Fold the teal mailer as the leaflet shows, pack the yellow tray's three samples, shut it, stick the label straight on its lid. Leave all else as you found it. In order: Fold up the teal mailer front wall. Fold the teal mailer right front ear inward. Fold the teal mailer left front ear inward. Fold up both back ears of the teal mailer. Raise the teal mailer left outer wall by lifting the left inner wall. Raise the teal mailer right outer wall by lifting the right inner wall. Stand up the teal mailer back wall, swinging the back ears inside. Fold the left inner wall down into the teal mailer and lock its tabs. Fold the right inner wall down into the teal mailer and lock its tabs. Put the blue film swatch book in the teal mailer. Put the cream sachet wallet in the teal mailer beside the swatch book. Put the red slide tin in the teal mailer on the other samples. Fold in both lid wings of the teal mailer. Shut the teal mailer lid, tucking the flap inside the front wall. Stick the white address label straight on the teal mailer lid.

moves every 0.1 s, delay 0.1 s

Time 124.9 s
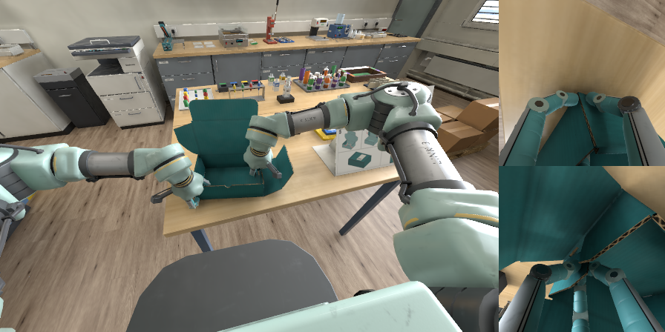C546 R507618358495594534401500485000t500490645i502505645m493501645e578544330 L456625332498596528411486543013t500516644i511493643m487493643e391556294 E489546

Lt500485492i484512488
Li484513488m512506494
Lt500484491i483514487m511506493
Lt500482490i482516486m512506493
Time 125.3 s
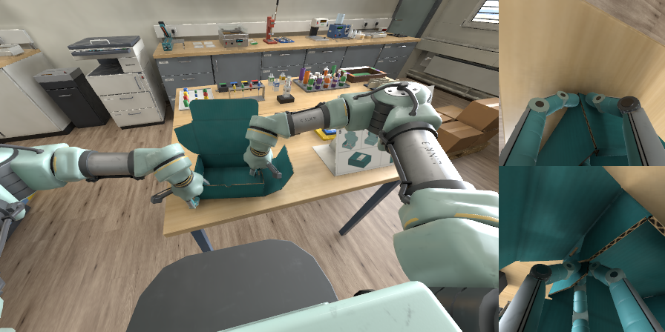C546 R507618358495594534401500485000t500490645i502505645m493501645e578544330 L455625332498596527411486543009t500515644i510493643m490495641e391556294 E489546

Lt501481490i481516485
Lt501481489i481517484
Rt500516491i481486484m522490484 Lt501480488i481518483m511506493
Rt500505498i494496496m507497496 Lt501480488i480519482m512507493
Rt500499500i501500500m499500500
Rt500498500i502501500m498501500 Lt501479487m512506493
Rt500497500i503501500m498501500
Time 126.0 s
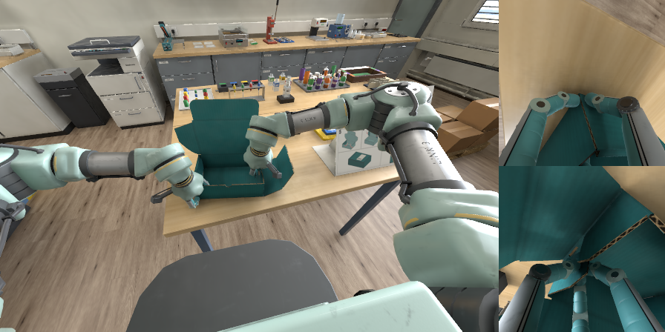C546 R507618358495594534401500485004t500487646i503506646m490502646e578544330 L456625332498596527411486543007t500514644i509494643m491496641e391556294 E489546

Rt500496500i505502500m497503500 Lt501479487i480520481m511506494
Rt500486500i516506500m489509500
Rt500485500i516506501
Rt500491500i512504501m492507500 Lt501479486i481521480m510505494
